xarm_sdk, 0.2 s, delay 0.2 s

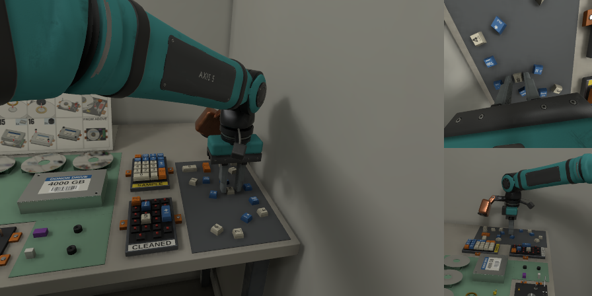R 710 92 18, 0 0 -100, -77 63 0, 24. Camera 255 -191 379, 74 51 -45, 60 -80 7
arm.set_servo_cartesian([709.8, 92.0, 17.9, 179.8, 0.0, -129.4])
arm.set_gripper_position(189)

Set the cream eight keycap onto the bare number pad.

arm.set_servo_cartesian([709.1, 92.0, 14.6, 179.8, 0.0, -129.6])
